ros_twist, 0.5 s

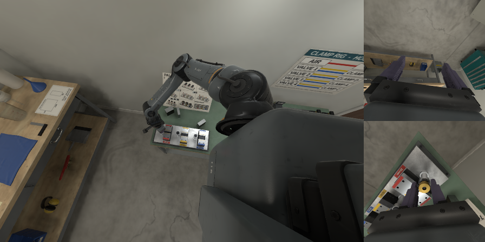R 376 -293 123, 0 0 -100, 81 -58 1, 34. L 337 423 304, 36 22 -91, -14 97 18, 94. Base. Head -80 69. Camera 170 -55 998, 6 -36 -93, -98 -17 0

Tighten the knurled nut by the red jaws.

right_twist: {linear: {x: 0.001, y: 0.000, z: 0.000}, angular: {x: -0.01, y: 0.02, z: 0.76}}
right_gripper: {position: 0.000}
left_twist: {linear: {x: 0.000, y: 0.000, z: 0.000}, angular: {x: 0.00, y: 0.00, z: 0.00}}
left_gripper: {position: 0.094}
cmd_vel: {linear: {x: 0.000, y: 0.000}, angular: {z: 0.000}}
head: {pan: 0.00, tilt: 0.00}
